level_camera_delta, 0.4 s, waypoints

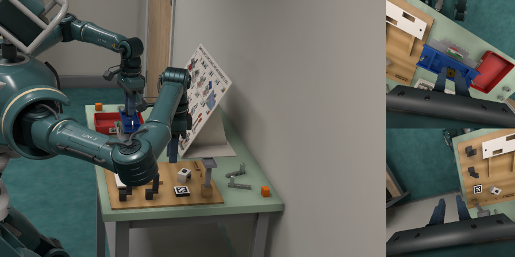R -6 739 1450, 0 100 0, -20 1 98, 26. L -153 795 1863, 0 100 -1, -46 1 89, 19. Base. Camera 930, 3 41 91, 100 -7 0

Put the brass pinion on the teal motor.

R500500500 L503509499501500500481 B500500500
